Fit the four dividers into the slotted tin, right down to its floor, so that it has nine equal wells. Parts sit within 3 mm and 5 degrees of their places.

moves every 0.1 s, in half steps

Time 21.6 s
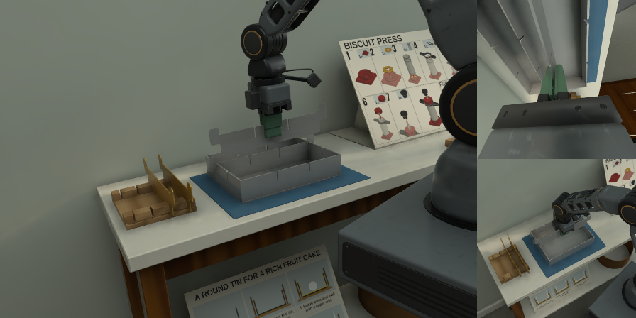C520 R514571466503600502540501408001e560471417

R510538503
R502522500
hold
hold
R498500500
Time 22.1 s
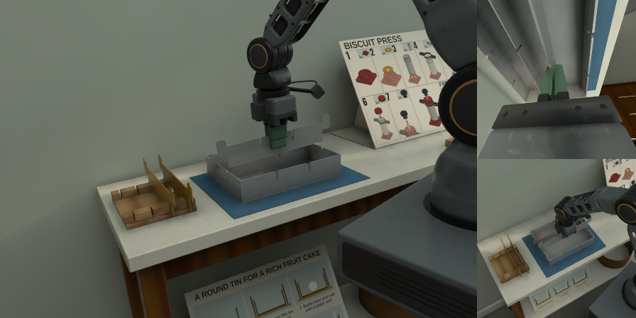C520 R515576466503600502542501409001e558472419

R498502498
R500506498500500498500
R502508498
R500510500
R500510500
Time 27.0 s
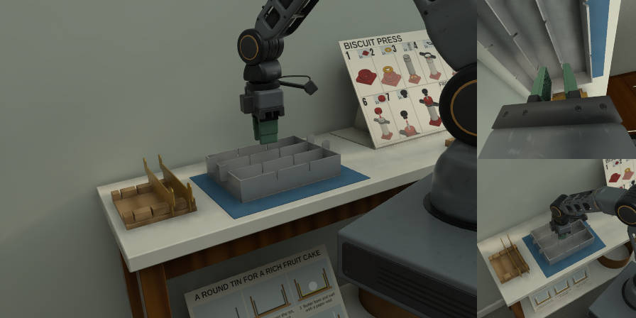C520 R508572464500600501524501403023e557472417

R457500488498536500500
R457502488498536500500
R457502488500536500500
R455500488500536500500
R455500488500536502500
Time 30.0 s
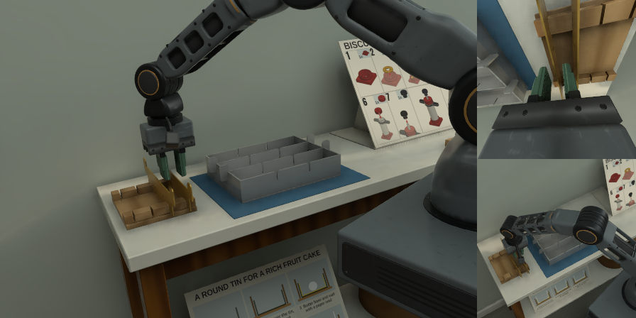C520 R459583451500600500410500457023e527495418

R502534500
R500526500500500500500
R500514500
hold
hold
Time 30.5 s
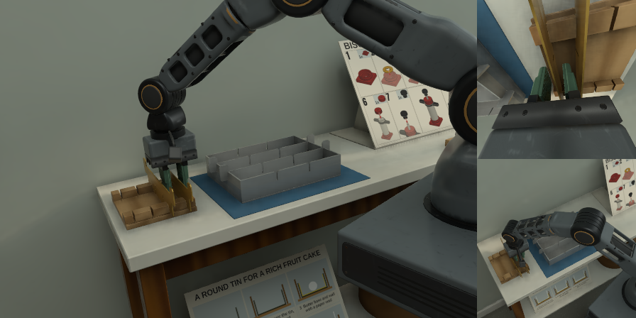C520 R460589451500600500409500458023e526497419

hold
R500500500500500500477
hold
hold
hold
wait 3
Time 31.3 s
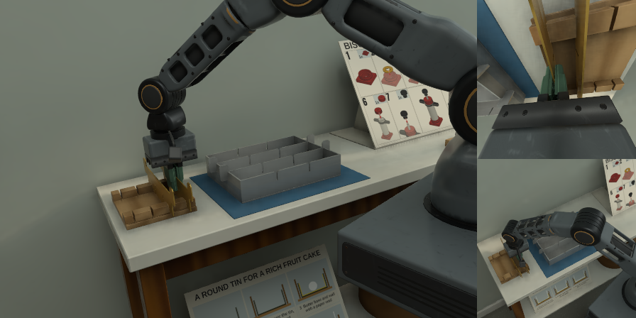C520 R460589451500600500409500458002e526497419

hold
R500496500
R500480500
R500460500
R500436500
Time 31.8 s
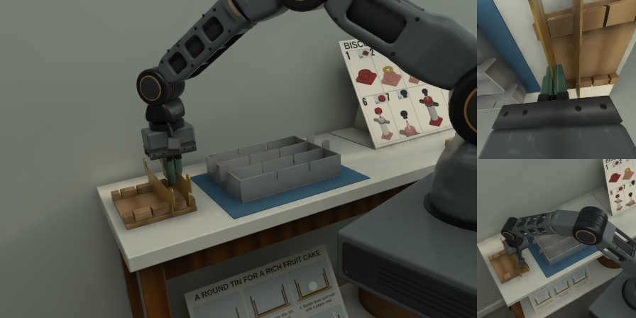C520 R460583451500600500409500458001e527495419

R502418502
R515414507
R531424515
R558452525
R581482535498500498500
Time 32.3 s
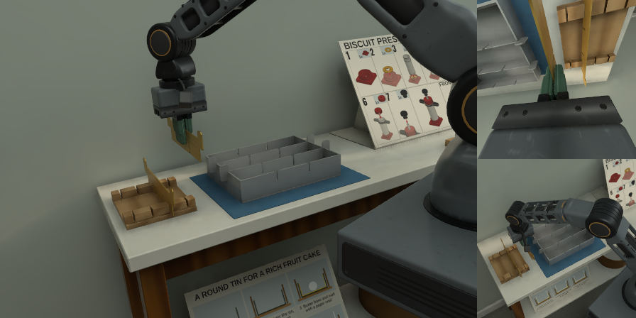C520 R469565455500600500409500458001e536484417

R592498540
R594502542498500498500
R594502540498500498500
R594504542498500498500
R594504542498500498500
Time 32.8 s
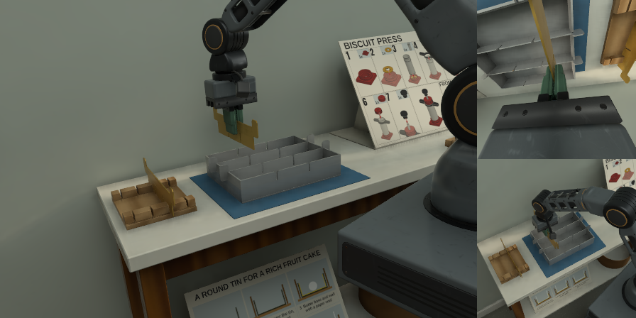C520 R495566466500600498409499458001e550476419

R594504542498500498500
R592502540498500498500
R590506539
R575520534
R556536525498500498500
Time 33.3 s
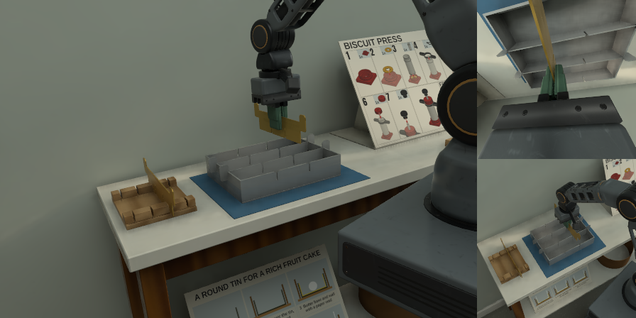C520 R518570476501600496409499458001e560473422

R529542514
R510538503
R500522500
hold
hold
hold
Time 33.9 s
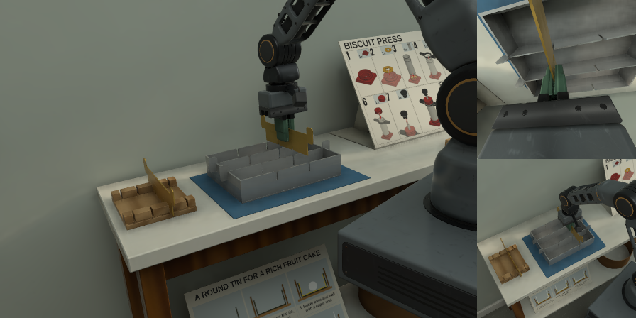C520 R521576477502600495409500458001e559475426

R500500500
R500504502
R500508502
R500510500
R500510500
R500510500
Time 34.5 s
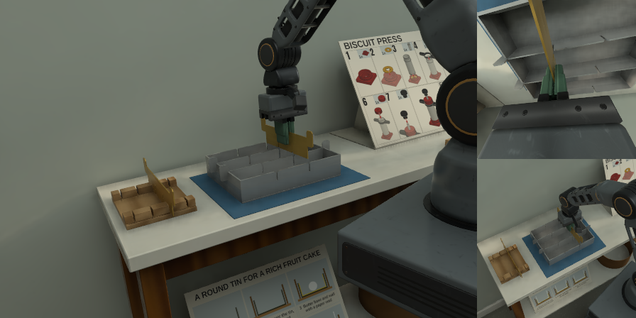C520 R521578477502600495409500458001e559476427

R500510500
R502512500
R502512500
R500510500
R500510500
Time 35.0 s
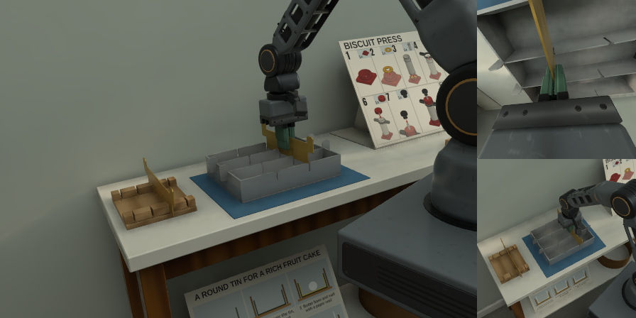C520 R521581477502600495409500458001e558477428

R500510500
R500510500
R500510500
R498508500502498500500
R500508500504498502500
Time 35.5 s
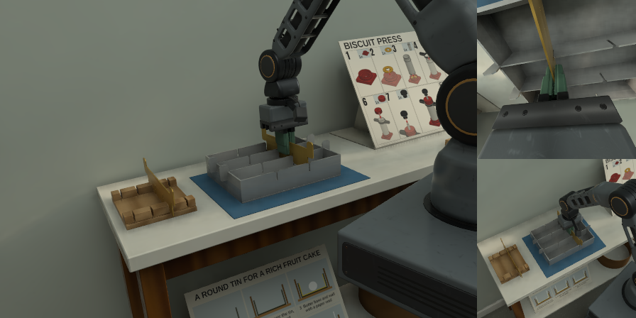C520 R521584477502600496410500457001e557478429

R500508500504500502500
R500510500504500502500
R500510500504500502500
R500510498504500502500
R500510498502500502500
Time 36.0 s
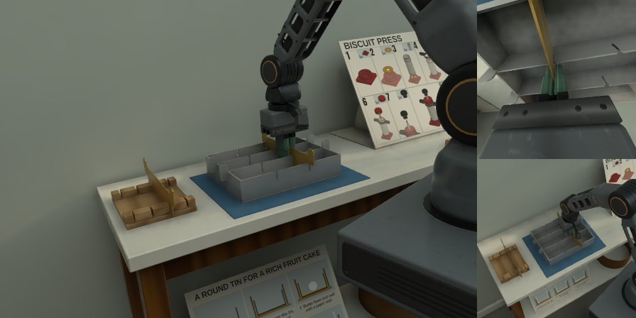C520 R521587477500600500410500457001e556478429

R500510500
R500510502
R500512500
R500512500
R500512500
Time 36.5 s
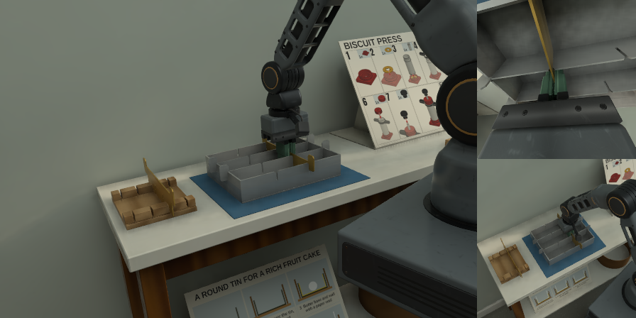C520 R521590477500600500410500457001e555479430

R500510500
hold
R500500500
hold
hold
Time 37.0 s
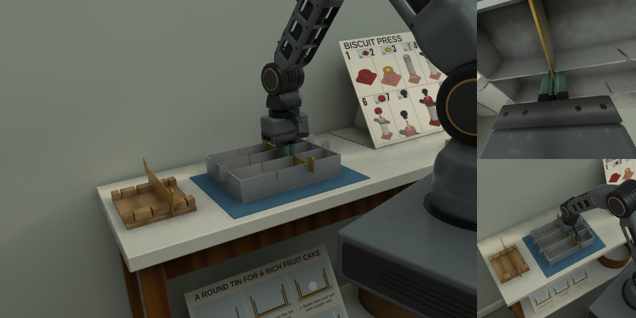C520 R521591477500600500410500457001e555480431

hold
hold
hold
R500500500500500500522
hold
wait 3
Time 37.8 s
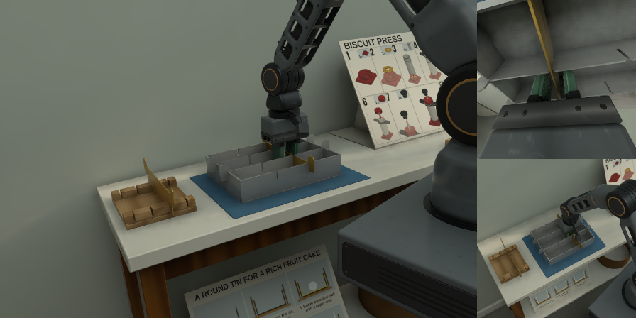C520 R521591477500600500410500457023e555480431

hold
hold
hold
R500480500
R500458500
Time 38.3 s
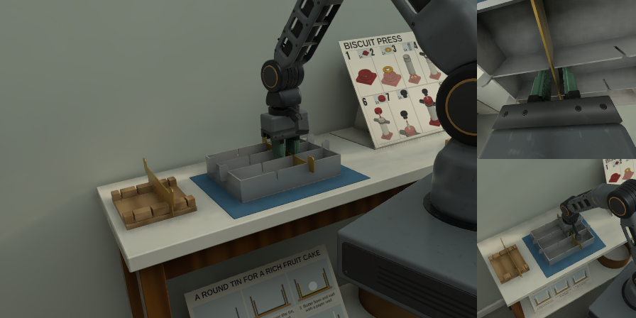C520 R521588477500600500410500457023e556479430

R500438498
R492428497
R467434487
R442454475
R421476466
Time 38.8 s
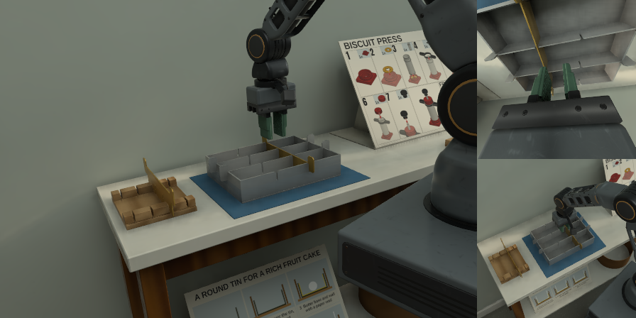C520 R512572473500600500410500457023e558474422

R412494461
R408500460
R406502460
R408500460
R408500458
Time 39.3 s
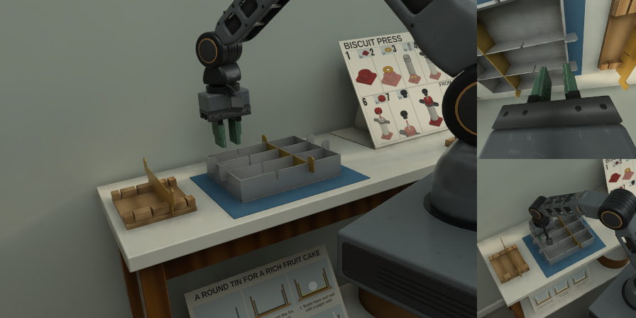C520 R486572462500600500410500457023e546478420

R408500458
R408502460
R406502460
R408502460
R415510463
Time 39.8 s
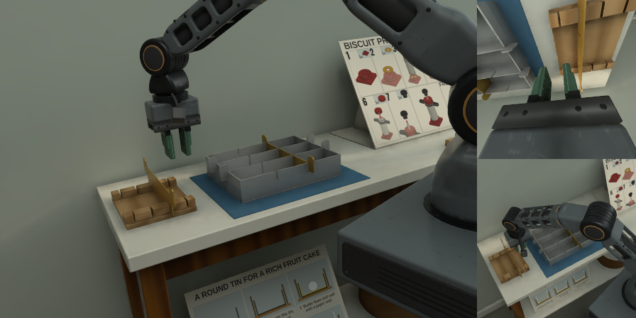C520 R461572451500600500410500457023e532488417

R425520466
R450528478
R477532490
R494522499
hold
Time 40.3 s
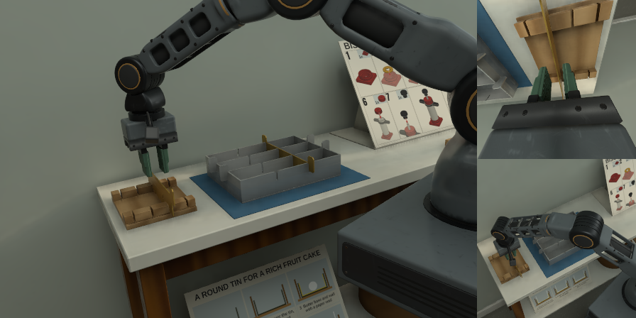C520 R452578447500600500410500457023e524498416

R500500500
hold
R500502500
R500514500
R502526500
R502534500
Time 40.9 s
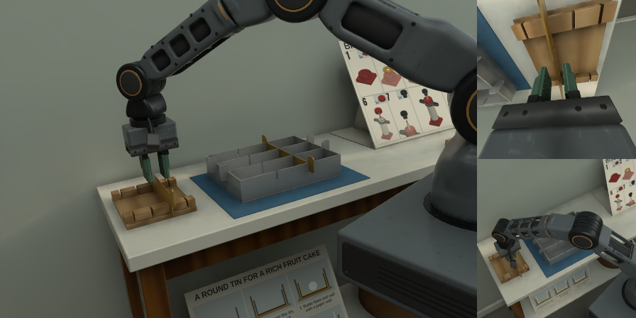C520 R452582447500600500410500457023e523499417

R500536500
R500534500
R500528500
R502516500
hold
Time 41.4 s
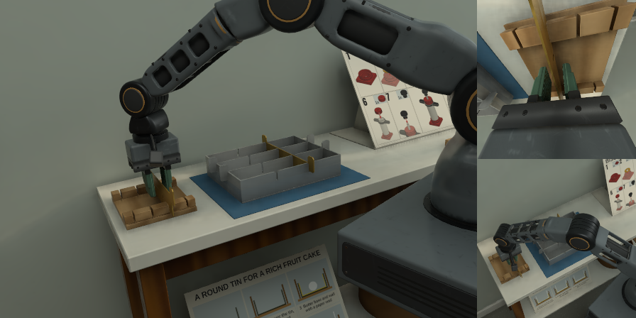C520 R452589447500600500410500457023e522502417

hold
hold
hold
R500500500502500500477
hold
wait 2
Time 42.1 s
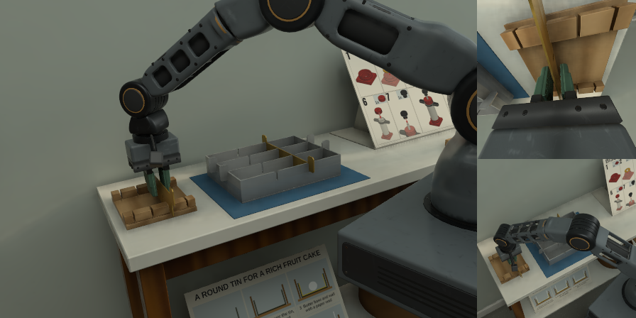C520 R452589447500600501410500457012e522502417

hold
hold
R500490502
R500470502
R500446500
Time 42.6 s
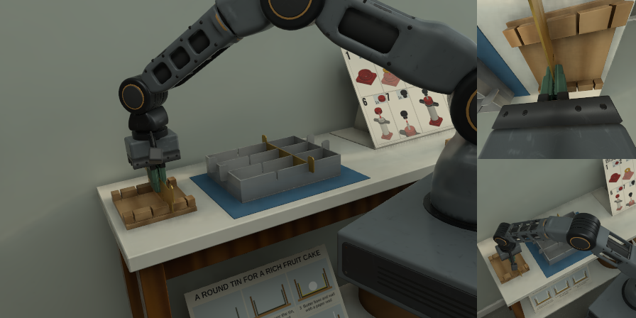C520 R452586447500600501410500457001e522501417

R500426498
R506416503498500500500
R521418510
R546436520
R573470530498502498500
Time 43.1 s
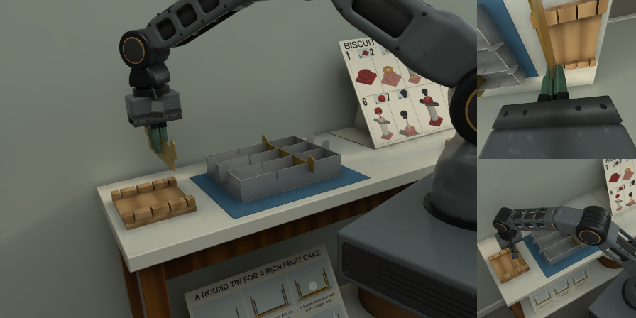C520 R457566449499600500410499457001e530490416

R590492539
R594502542498500498500
R594504540496500498500
R594504540
R596504542498500498500
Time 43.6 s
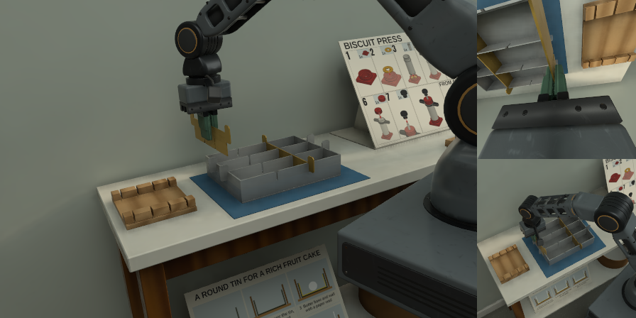C520 R482566460500600497409499458001e545479419

R594504540498500498500
R583514535498500498500
R565530529
R542540519
R519540508500500498500
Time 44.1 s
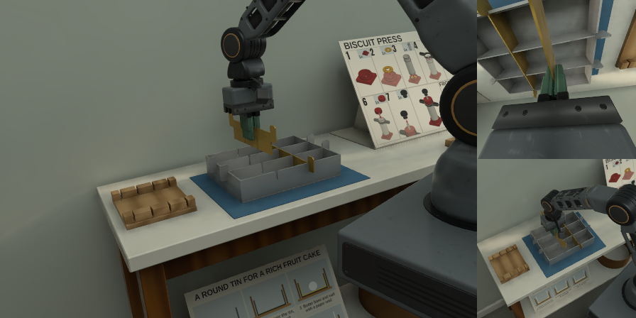C520 R502572468501600496409499458001e552476422

R506530501
R500514500
hold
hold
hold
R500502500
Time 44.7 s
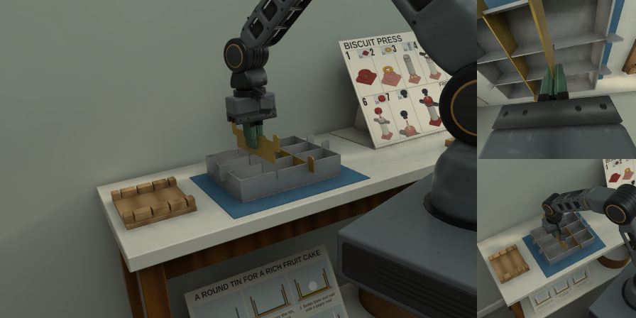C520 R503576469501600496409500458001e551477423

R500506500
R500508500
R500510498
R500510498
R500510500502500500500
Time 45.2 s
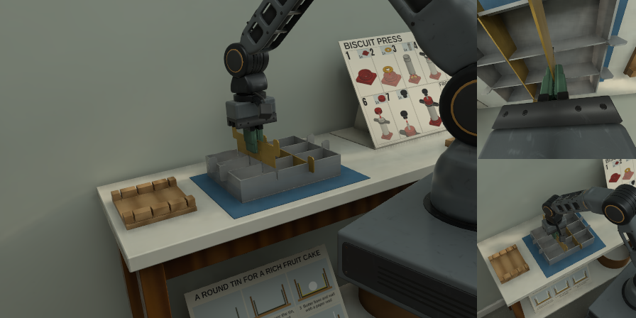C520 R503579468501600496409500458001e550478424

R500512502
R500512500
R500510500
R500510500
R500510500
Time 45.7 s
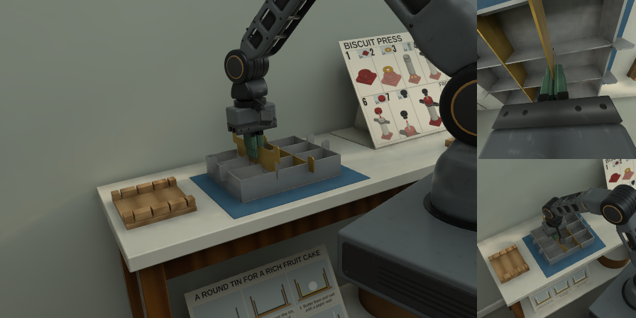C520 R503582468502600497409500458001e549479425

R500512500
R500510500
R500508502
R500506502502500502500
R500508502
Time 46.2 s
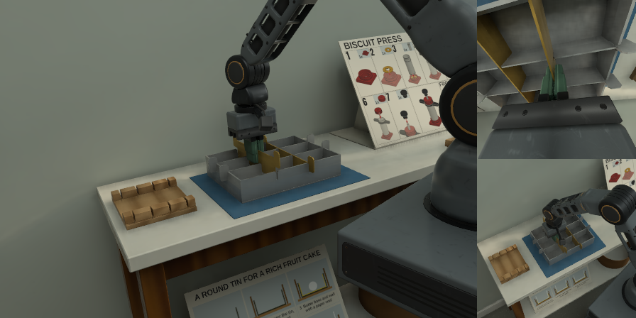C520 R503584469501600498409500458001e548480426

R500510500504500502500
R500510498504500502500
R500510498504500502500
R502510498504500502500
R502510500
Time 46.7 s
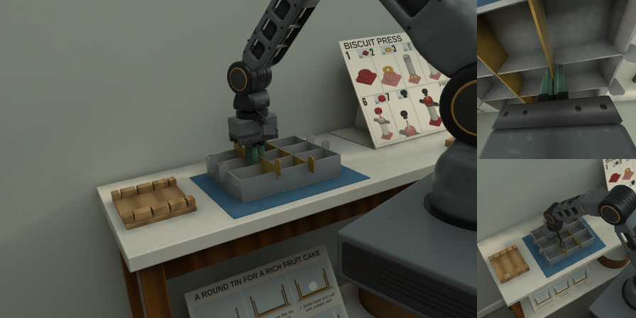C520 R503587468500600501409500457001e548480425

R500510500
R500512500
R500512500
R500510500
R500510500
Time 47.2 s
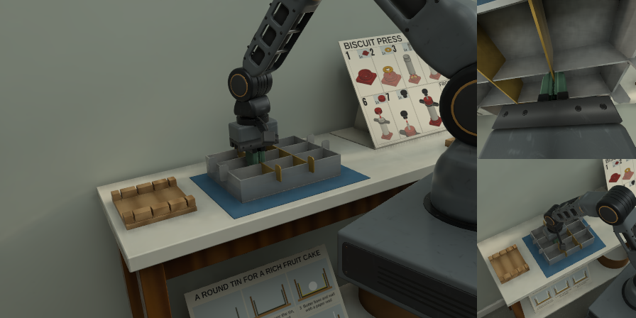C520 R503591468500600501409500457001e547482427

R500508500
R500508500
R500500500
hold
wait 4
R500500500500500500522
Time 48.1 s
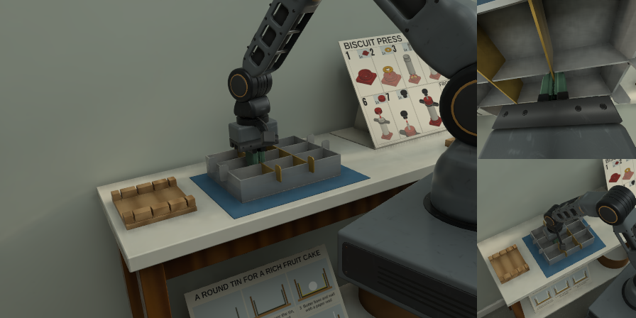C520 R503591468500600501410500457001e547482427

hold
hold
hold
hold
hold
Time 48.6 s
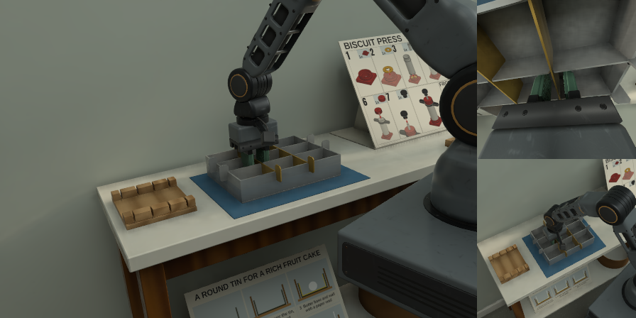C520 R503591468500600501410500457023e547482427

hold
hold
R500482500500500500540
R500460500500500500540
R500438500500500500540
R502426500500500500540
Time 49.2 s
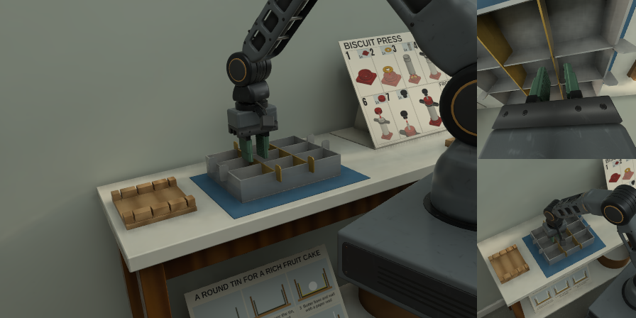C520 R503581468500600501410500457031e550478424

R507420493500500500540
R517418485500500500540
R528426472500500500540
R537438465500500500540
R534452469
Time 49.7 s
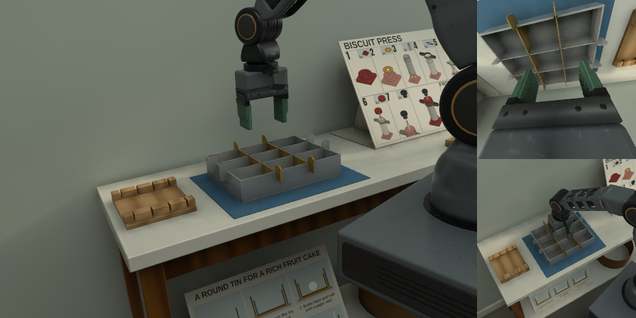C520 R509561462499600502410500457076e562469413

R524470478
R511488489498500498500
hold
R500500500
hold
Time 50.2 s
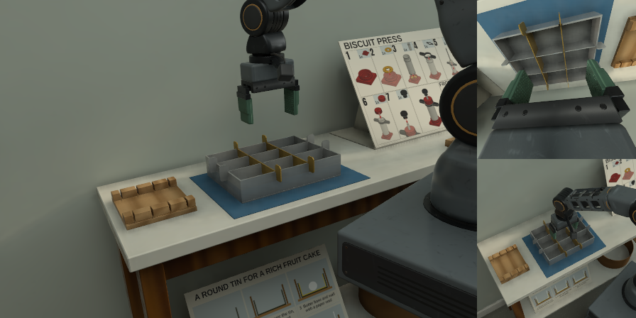C520 R512558460500600501410500457094e565467409

hold
hold
hold
hold
hold
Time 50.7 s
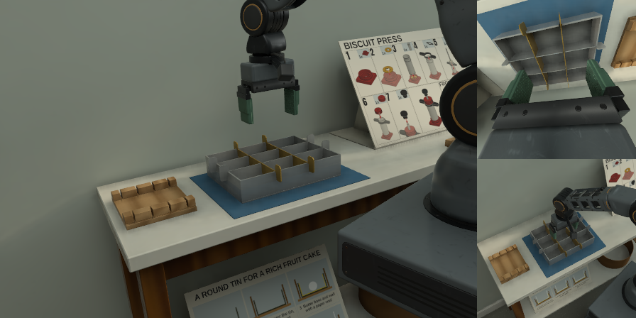C520 R512558460500600501410500457094e565467409

done
